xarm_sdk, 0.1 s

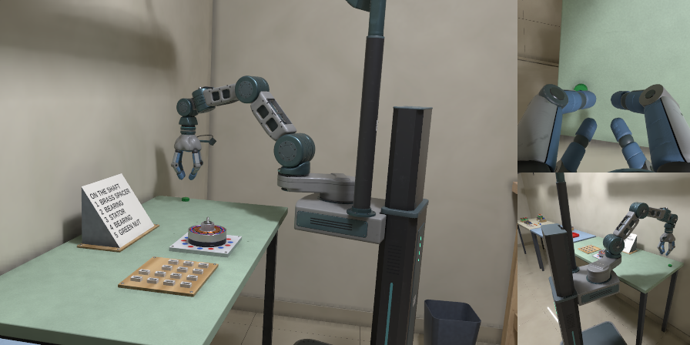R 662 54 117, 0 0 -100, 32 95 0, 35, tips 0 -27 158, 26 0 157, 0 27 158, -27 0 158. Base. Camera -429 1643 456, 43 -89 -16, -89 -45 5
arm.set_servo_cartesian([662.0, 53.6, 116.9, 179.8, -0.2, 161.2])
arm.set_gripper_position(184)
arm.move_thumb(0.0, -27.0, 157.8)
arm.move_index(26.2, 0.0, 157.3)
arm.move_middle(0.0, 26.8, 157.9)
arm.move_ring(-26.8, 0.0, 157.6)
base.move(0.0, 0.0, 0.0)

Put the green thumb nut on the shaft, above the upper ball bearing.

arm.set_servo_cartesian([685.8, 25.7, 90.1, 179.8, -0.3, 169.3])
arm.set_gripper_position(185)
arm.move_thumb(0.0, -26.8, 157.7)
arm.move_index(26.4, 0.0, 157.2)
arm.move_middle(0.0, 27.2, 157.5)
arm.move_ring(-27.4, 0.0, 157.2)
